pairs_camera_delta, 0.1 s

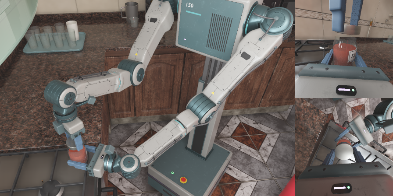R -252 149 807, -1 77 64, 69 47 -55, 57. L -263 210 859, -97 -15 18, 23 -62 75, 62. Camera 820, 1 -77 -64

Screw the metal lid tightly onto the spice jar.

R: position x=+0 y=+1 z=+0 grip=-9 | L: position x=+0 y=+0 z=+0 grip=-10
